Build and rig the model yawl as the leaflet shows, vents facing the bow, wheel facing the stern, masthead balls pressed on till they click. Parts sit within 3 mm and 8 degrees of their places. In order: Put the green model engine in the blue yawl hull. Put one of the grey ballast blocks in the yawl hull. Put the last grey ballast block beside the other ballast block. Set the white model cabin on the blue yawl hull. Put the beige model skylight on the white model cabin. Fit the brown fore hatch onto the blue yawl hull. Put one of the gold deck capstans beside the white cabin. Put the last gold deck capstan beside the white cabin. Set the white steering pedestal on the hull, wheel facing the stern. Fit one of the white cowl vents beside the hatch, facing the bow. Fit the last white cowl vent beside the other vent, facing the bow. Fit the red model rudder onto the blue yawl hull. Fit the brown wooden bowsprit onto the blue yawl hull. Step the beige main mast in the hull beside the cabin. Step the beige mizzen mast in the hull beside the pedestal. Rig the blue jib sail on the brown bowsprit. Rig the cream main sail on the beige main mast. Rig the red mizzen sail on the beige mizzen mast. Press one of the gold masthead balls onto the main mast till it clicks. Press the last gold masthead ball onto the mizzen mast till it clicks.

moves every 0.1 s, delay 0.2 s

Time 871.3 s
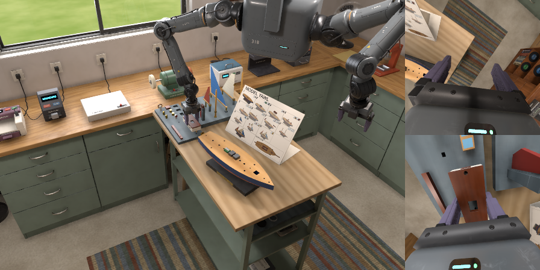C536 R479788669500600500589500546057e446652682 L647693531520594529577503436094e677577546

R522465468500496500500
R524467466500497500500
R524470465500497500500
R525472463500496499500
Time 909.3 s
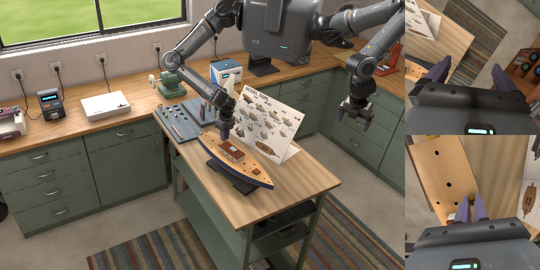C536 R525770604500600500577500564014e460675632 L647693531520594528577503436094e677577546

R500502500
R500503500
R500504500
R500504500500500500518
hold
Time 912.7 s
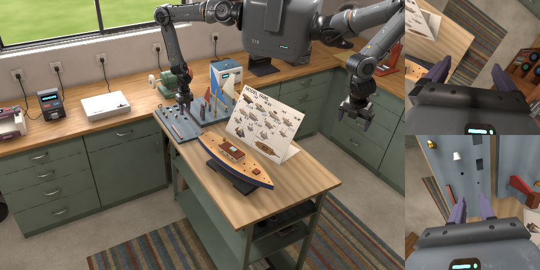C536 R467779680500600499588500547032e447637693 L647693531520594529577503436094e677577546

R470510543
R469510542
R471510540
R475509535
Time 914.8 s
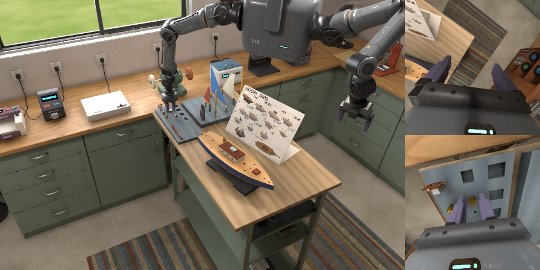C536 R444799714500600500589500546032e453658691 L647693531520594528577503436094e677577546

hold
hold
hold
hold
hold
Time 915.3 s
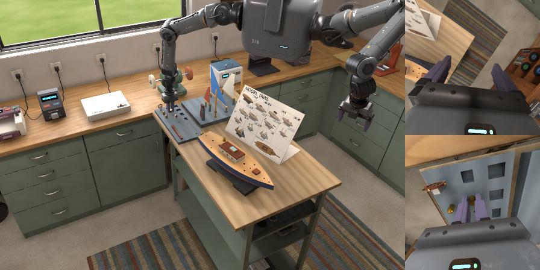C536 R444799714500600500589500546016e453658691 L647693531520594528577503436094e677577546

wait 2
R500494500
R500486500
R500476500
R501470497
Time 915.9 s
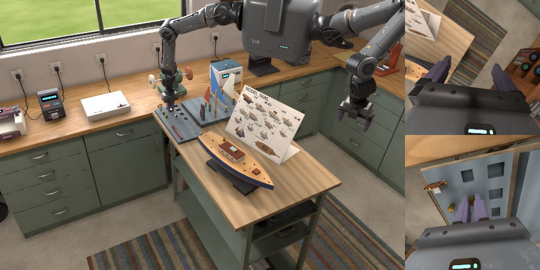C536 R444798714500600500589500546014e452657691 L647693531520594528577503436094e677577546

R510473482500499500500
R521480465
R526484456500498500500
R525484456500497500500
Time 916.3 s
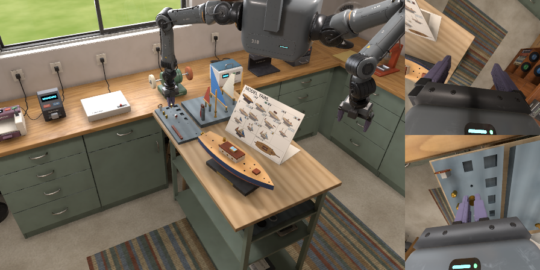C536 R447786708500600500588500547014e449643694 L647693531520594529577503436094e677577546

R526485457500497499500
R526485456500497499500
R526485455500497500500
R526485456500498500500
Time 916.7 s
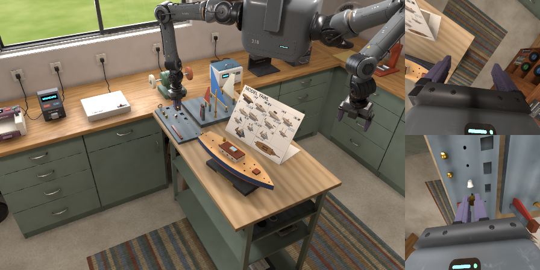C536 R458779689500600500586500550014e447635695 L647693531520594529577503436094e677577546

R526485456500498500500
R525484456500497500500
R525485455500497500500
R524486455500497500500
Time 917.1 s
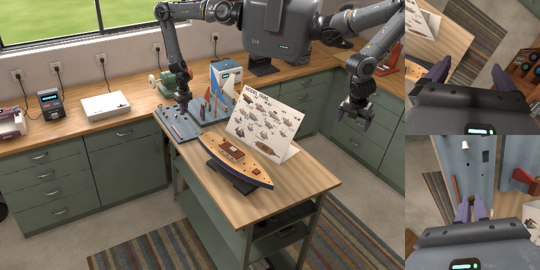C536 R469772669500600500584500554014e447633694 L647693531520594528577503436094e677577546

R524488454500497499500e495516482
R524489453500497499500e495521475
R524491452500497500500e494523469
R524493454500497500500
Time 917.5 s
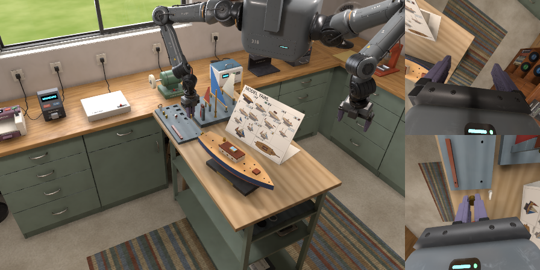C536 R480766648500600500582500558014e445638689 L647693531520594529577503436094e677577546

R524495453500498500500
R523497453500498500500
R523499451500497500500
R523500451501497500500e507525446
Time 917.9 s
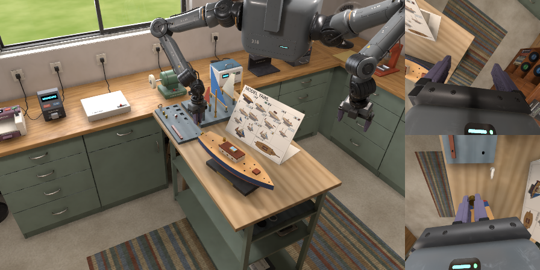C536 R490763627500600499579500561014e443649674 L647693531520594528577503436094e677577546

R523502452e511523446
R522503452e514520450
R521504456e516517455
R518504461e516513462
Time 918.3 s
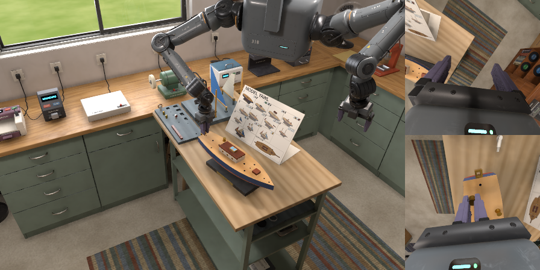C536 R499763608500600500577500563014e446660651 L647693531520594528577503436094e677577546

R513505472
R508504484
R503502493
hold
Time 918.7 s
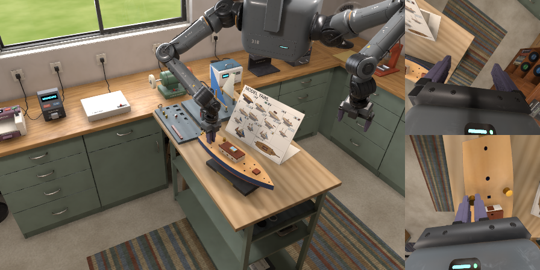C536 R507765591500600500577500563014e453667635 L647693531520594528577503436094e677577546

hold
hold
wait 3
R500505500
R500509500
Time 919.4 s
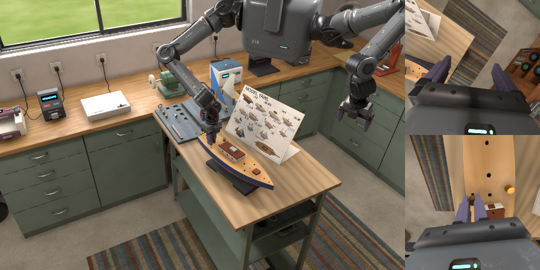C536 R507766590500600500577500563014e454667633 L647693531520594528577503436094e677577546

R501510501
R500509500
R500505500
hold
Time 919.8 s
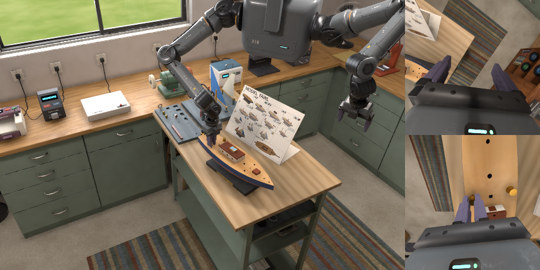C536 R507768590500600500577500563014e455669633 L647693531520594528577503436094e677577546

hold
R500502500
R500504500
R500504500
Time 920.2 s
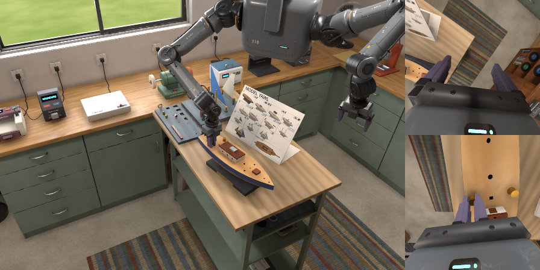C536 R507770590500600500577500563014e455669633 L647693531520594528577503436094e677577546

R500503500499499500518
R500502500
R500501500500500500500
R500500500
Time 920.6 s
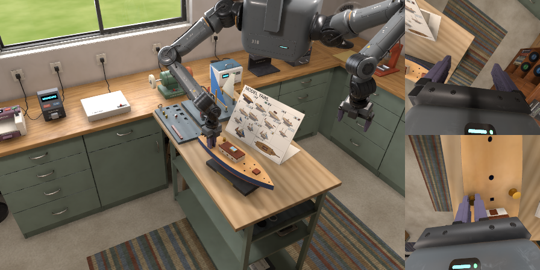C536 R507772590500600499577500564014e456670633 L647693531520594528577503436094e677577546

hold
hold
R500499500
R500494500
R499488501
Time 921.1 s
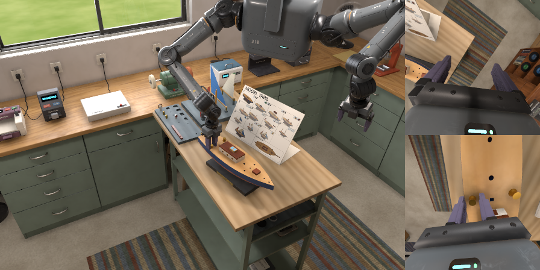C536 R507772590500600500577500564032e456670634 L647693531520594528577503436094e677577546

R494485508
R488485517500500500503
R480492530500501500500
R475499541500502500500
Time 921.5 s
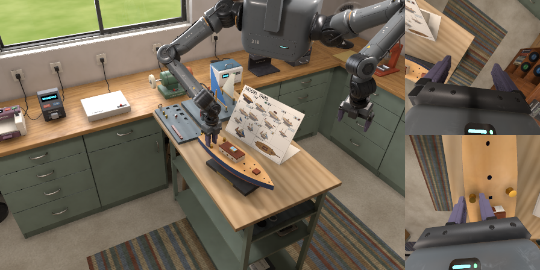C536 R506767591500600499577500564032e454668635 L647693531520594528577503436094e677577546

R472503547501502500500e483480546
R471503546500502500500e486477546
R471503545500502500500
R472504547500502500500
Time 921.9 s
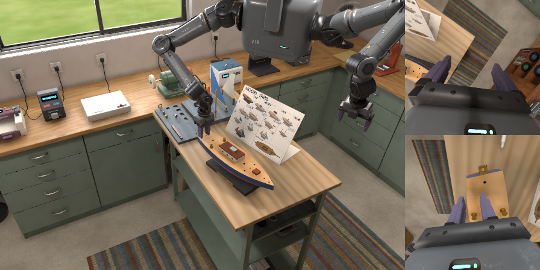C536 R496766608500600500579500562035e447661652 L647693531520594529577503436094e677577546

R473505546500503500500
R472506546500503500500
R472506545500503500500
R472507546500503500500
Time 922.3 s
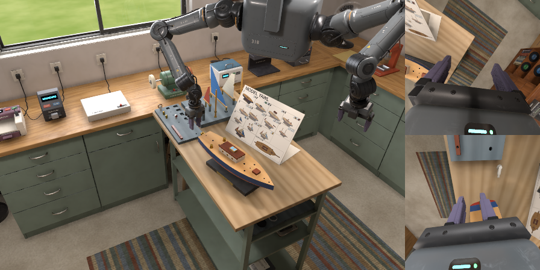C536 R485767626500600500580500560035e444650673 L647693531520594529577503436094e677577546

R472509545499503500500
R473510546499503500500
R473510546500503500500
R472510544500504500500
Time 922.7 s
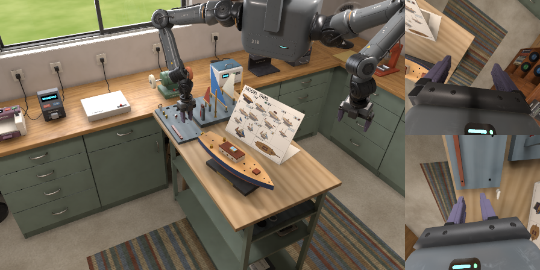C536 R472771649500600500583500555035e445640687 L647693531520594529577503436094e677577546

R472511544500504500500
R472511545500504500500
R471510545500504500500
R470510543500504500500
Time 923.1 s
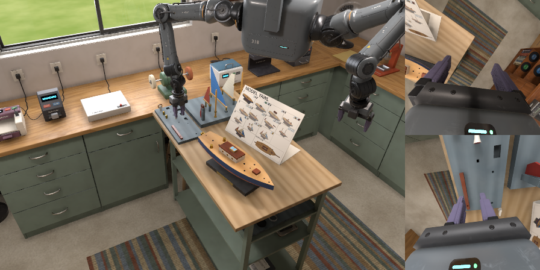C536 R460776669500600500586500551035e446635693 L647693531520594529577503436094e677577546

R470509543
R470509543500501500500
R469508544
R470508543
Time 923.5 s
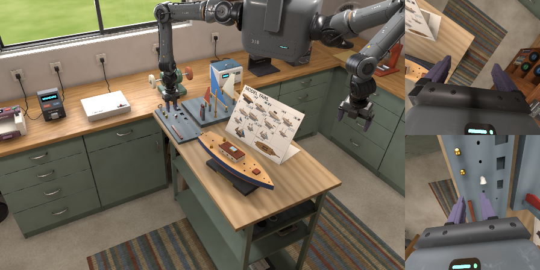C536 R447780688500600500589500546035e447635695 L647693531520594528577503436094e677577546

R472508540
R475507536
R482506526e502516495
R489504515
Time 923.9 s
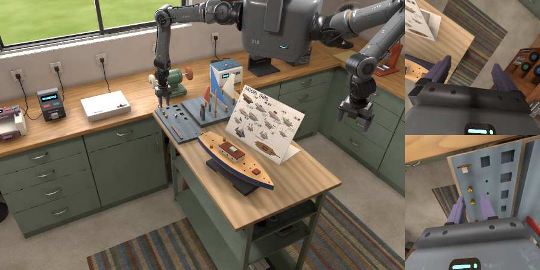C536 R434784707500600500589500546035e448640694 L647693531520594528577503436094e677577546

R495503505
R499501503
hold
hold
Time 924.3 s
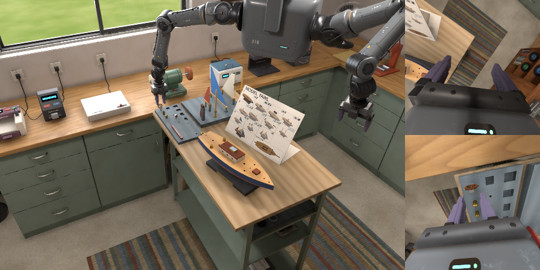C536 R428786715500600500589500546035e449646693 L647693531520594528577503436094e677577546

hold
R500505500
R500512500
R501520500
R500523500
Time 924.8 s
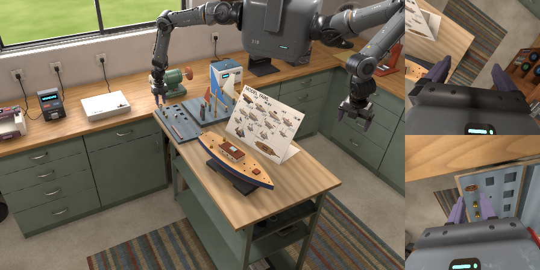C536 R428786715500600500589500546035e449647692 L647693531520594529577503436094e677577546

R501519500
R501512500
R500506500
hold
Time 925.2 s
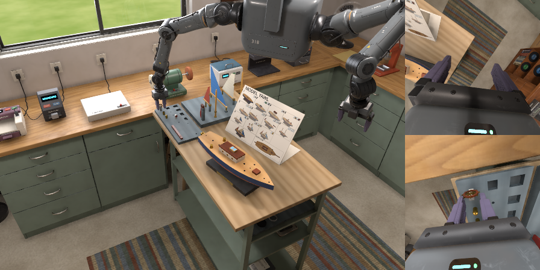C536 R428795715500600500589500546035e452657690 L647693531520594528577503436094e677577546

R499500500
R500499501500500500465
R500500500
R500500500
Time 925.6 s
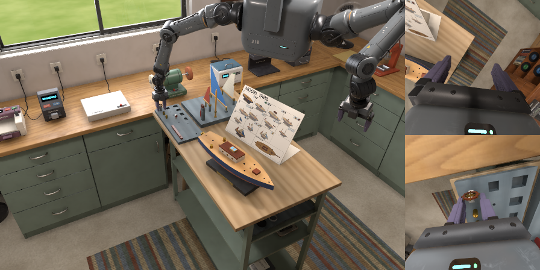C536 R428797715500600500589500546035e453659690 L647693531520594528577503436094e677577546

hold
hold
hold
hold
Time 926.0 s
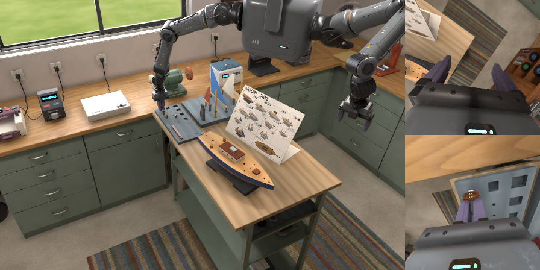C536 R428797715500600500589500546011e453659690 L647693531520594528577503436094e677577546

hold
R500494500
R499486500
R499476500
R502470497
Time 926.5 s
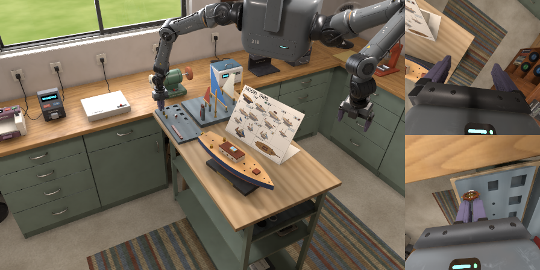C536 R428795715500600500589500546011e452658690 L647693531520594528577503436094e677577546

R513475483
R526484466500499500500
R533490458500498500500
R533490458500498499500
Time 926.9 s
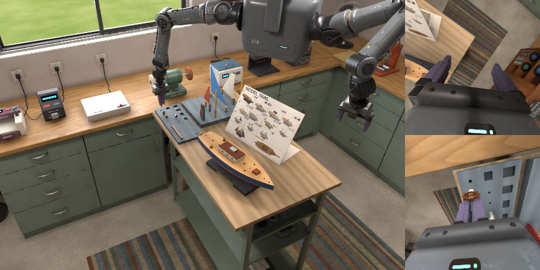C536 R432784710499600500589501546011e448643693 L647693531520594529577503436094e677577546

R532490459500498499500
R532490458499498500500
R533490458499498500500
R533489459500498499500
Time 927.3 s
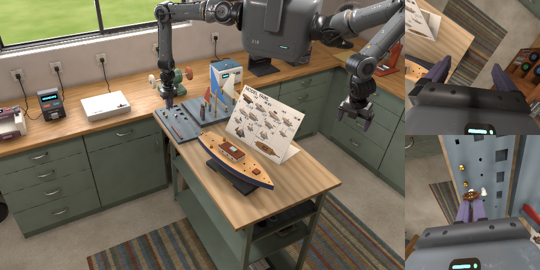C536 R445780694500600500588500548011e447634695 L647693531520594529577503436094e677577546

R532488459500498499500
R531487459500497500500
R532487460500497500500
R532486459500498500500
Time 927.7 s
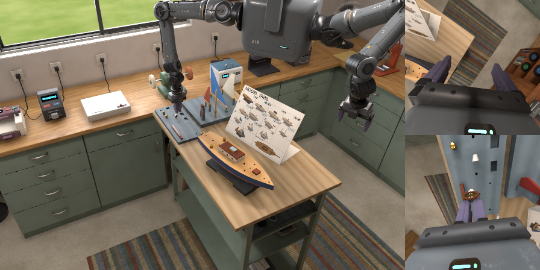C536 R459775675500600499586500551011e447632695 L647693531520594528577503436094e677577546

R531486460500498500500
R532486459500497500500
R532486459500497500500e495517479
R532487459500497500500
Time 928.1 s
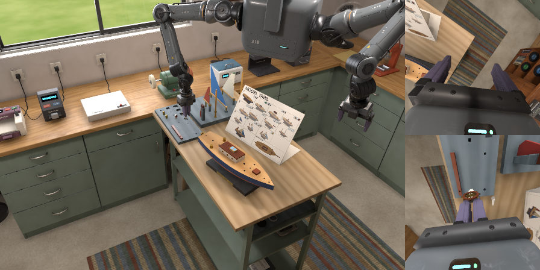C536 R474768655500600500583501555011e446635692 L647693531520594528577503436094e677577546

R531489458500496500500
R532491459501496499500
R532493457501497500500
R531496457500498500500
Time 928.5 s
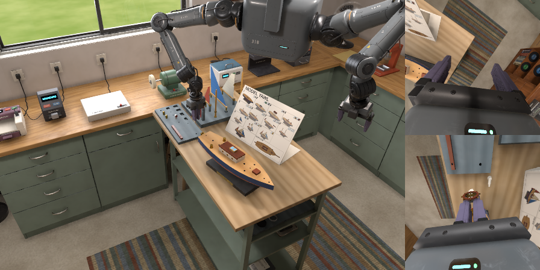C536 R488762636500600499580501560011e444644681 L647693531520594528577503436094e677577546

R532499457500497500500e507529445
R531500457
R532501456500499500500
R532502458
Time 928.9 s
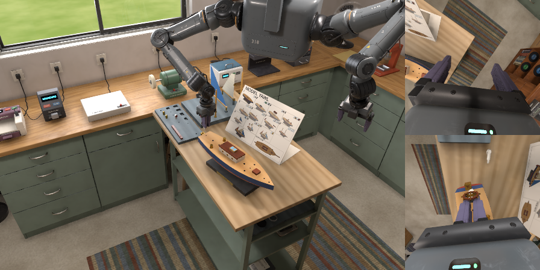C536 R502761617500600499578500563011e445658660 L647693531520594528577503436094e677577546

R529503460
R525504465
R518504475
R511504485e511504481
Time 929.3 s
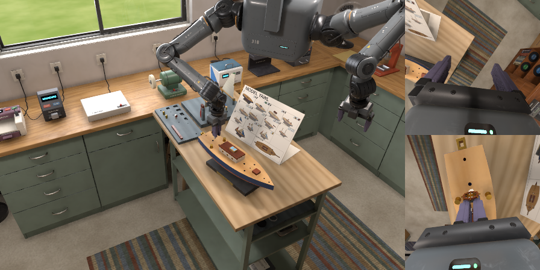C536 R515762599500600499577500563011e453668637 L647693531520594528577503436094e677577546

R505502493
hold
hold
hold
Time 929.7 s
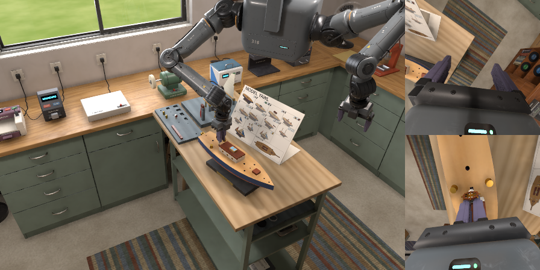C536 R519763593500600499577500563011e458671628 L647693531520594528577503436094e677577546

hold
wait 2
R500505500
R500510500
R500511500
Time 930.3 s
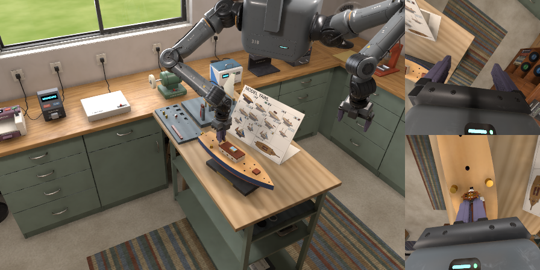C536 R519763593500600499577500563011e458671628 L647693531520594528577503436094e677577546

R500509500
R500505500
hold
hold
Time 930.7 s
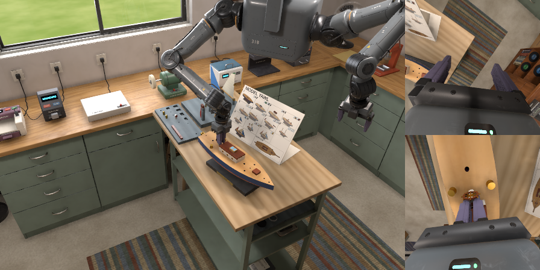C536 R519768593500600499577500563011e459672629 L647693531520594528577503436094e677577546

R500502500
R500504500
R500504500
R500504500500500500523
hold
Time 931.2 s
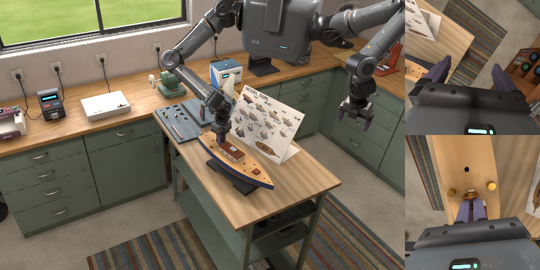C536 R519768593500600499577500563011e459673629 L647693531520594528577503436094e677577546

hold
hold
hold
hold
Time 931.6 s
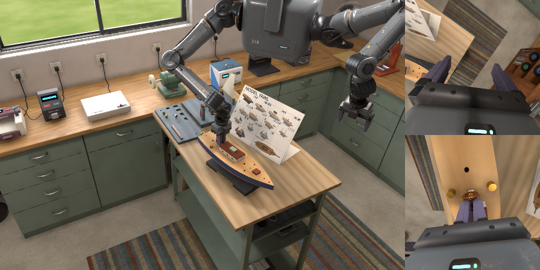C536 R519769593500600499577500563011e460673629 L647693531520594528577503436094e677577546

R500499500
R500493500
R500486500
R499478500500499500500
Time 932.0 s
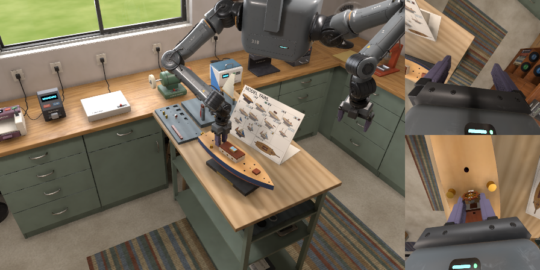C536 R519769593500600499577500563034e460673629 L647693531520594528577503436094e677577546

R499473501500498499495e492484494
R499480503498493497500e488484503
R499491505496488495500e486489517
R499498508495486495500e486493524
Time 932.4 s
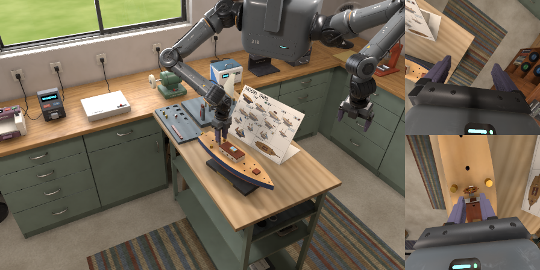C536 R519762593501600499577500564034e457669628 L647693531520594529577503436094e677577546

R499498506493485495500e486491525
R498498508493485496500
R497498509494485497500
R497499510494485497500
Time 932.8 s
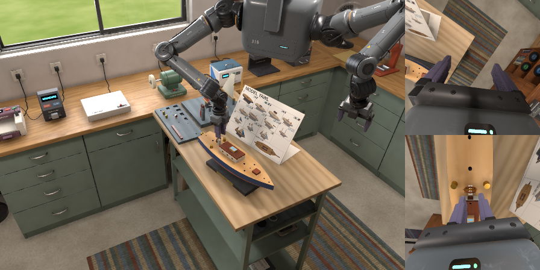C536 R519758596509599492562501579029e451665637 L647693531520594528577503436094e677577546

R496499511493485498500
R495499512493485499500
R496499512493485500500
R496500513493485501500
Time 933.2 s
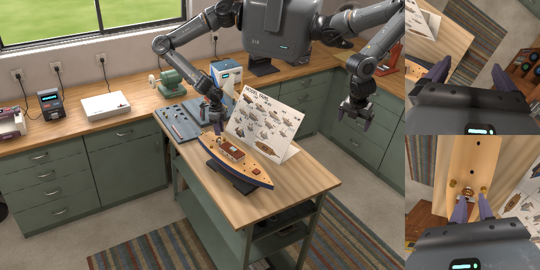C536 R518757599514598486545506589029e447661648 L647693531520594528577503436094e677577546

R495501514493484501500
R494501514493485502500
R495502514492485503500
R495503515493485503500
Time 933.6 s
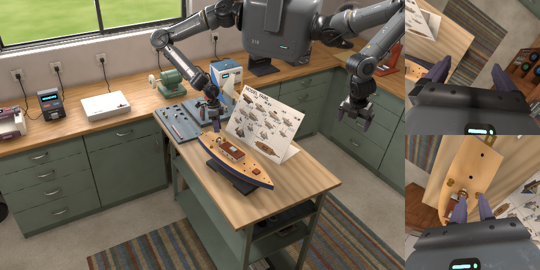C536 R516757605518596480523516596029e445657659 L647693531520594529577503436094e677577546

R494503515493485503500
R494503514493485504500
R495504515493485505500
R495505514493485505500
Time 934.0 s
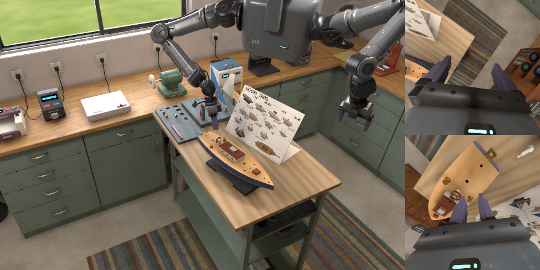C536 R513758611519595474499526596029e444653669 L647693531520594529577503436094e677577546

R495505515494485504500
R495505514494486504500
R495506514493486505500
R495507514493485505500
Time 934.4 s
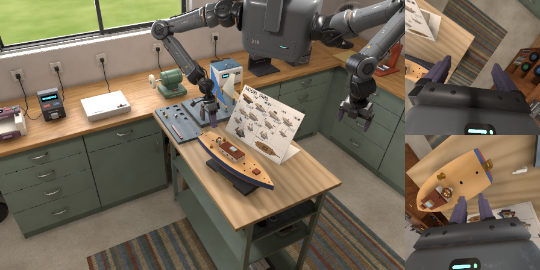C536 R511760619519593469473536589029e444650676 L647693531520594529577503436094e677577546

R494507514493485505500
R495507513493486506500
R496508513494486506500
R496509512494485505500
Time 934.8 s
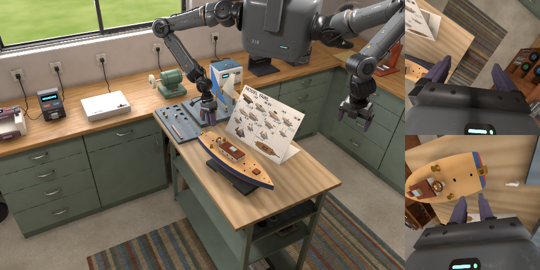C536 R508763625520591463451542577029e445649681 L647693531520594528577503436094e677577546

R495508511493485505500e500499502
R496508512494486505500e500500500
R497509511494486505500
R496510511493486505500
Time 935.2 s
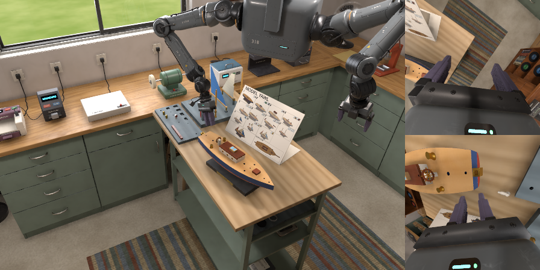C536 R506767630521589459432543559029e446649683 L647693531520594528577503436094e677577546

R496509511493486505500
R497509511493486505500
R497509510493486505500
R496509510493486505500e503505504
